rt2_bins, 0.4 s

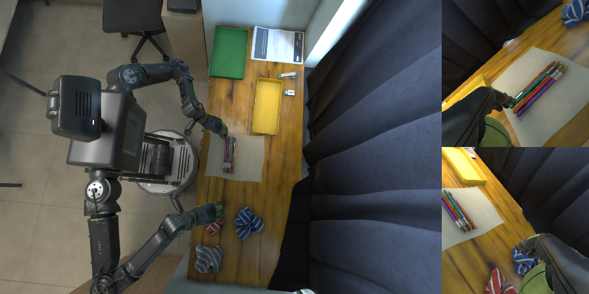R 410 -266 949, -1 0 -100, 94 34 -1, 96, tips 15 -11 123, 21 104 125, 4 105 125, -13 106 122, -28 103 103. L 406 94 833, -1 -7 -100, -97 23 -1, 96, tips 15 10 123, 21 -102 125, 4 -104 125, -12 -105 122, -28 -102 104. Base. Camera 467 -190 1922, -2 20 -98, 100 8 0

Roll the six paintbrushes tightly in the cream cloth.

0 127 144 118 130 128 128 4 128 132 129 128 125 128 128 125 128 128 125 128 128 127 128 129 127 124 128 128 125 30 128 122 129 128 131 129 128 131 128 128 132 128 128 130 129 128 128 128
